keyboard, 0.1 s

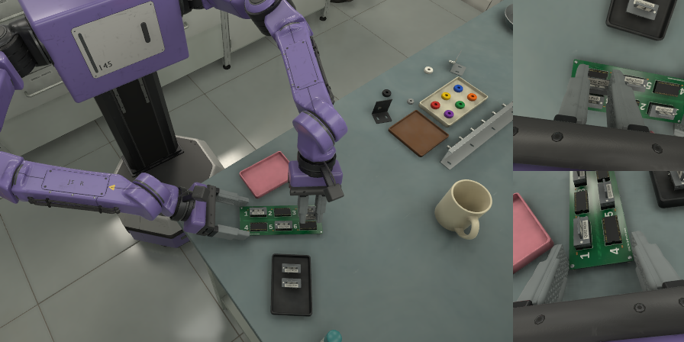R -32 746 359, 86 50 3, 3 0 -100, 69. L 111 699 344, 1 94 -34, -100 0 -4, 23. Camera 767, 0 84 54, 100 0 0

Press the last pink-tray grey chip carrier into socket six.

R> x4 L> f5 x23
